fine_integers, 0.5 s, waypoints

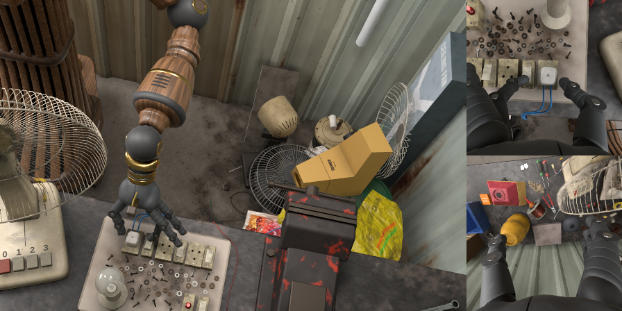R 666 13 1402, 0 0 -100, 0 100 0, 126, tips 0 -75 145, 23 74 147, 0 74 147, -23 74 147. L 528 517 909, 54 5 -84, -3 -100 -7, 50, tips 0 35 145, 23 -103 129, 0 -33 146, -23 -103 129. Camera 948 655 2109, -49 4 -87, -16 98 13
66632,1300,140216,-2,-31407,3,12610,0,-7530,14509,2303,7362,14675,0,7362,14675,-2303,7362,14675,52823,51748,90863,-29582,681,-8581,5035,0,3458,14462,2303,-10273,12895,0,-3347,14647,-2303,-10276,12893

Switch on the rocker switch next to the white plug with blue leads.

66584,1354,140332,-7,-31413,2,12610,0,-7528,14510,2303,7360,14675,0,7360,14675,-2303,7360,14675,52872,51730,92261,-29706,663,-8628,5044,0,3490,14464,2303,-10281,12905,0,-3368,14687,-2303,-10282,12904
